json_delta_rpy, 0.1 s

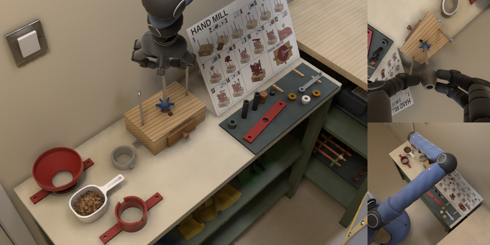R 768 -194 267, 29 -34 -89, 89 44 12, 29, tips 0 -28 159, 15 24 161, -15 23 161. Base. Camera 243 515 1095, 34 -53 -78, -84 -55 0

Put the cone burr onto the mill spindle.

{"arm": {"position": {"x": -0.2, "y": -0.1, "z": -5.9}, "rotation": {"roll": 0.0, "pitch": -0.1, "yaw": -0.4}, "grip": 0.09}}
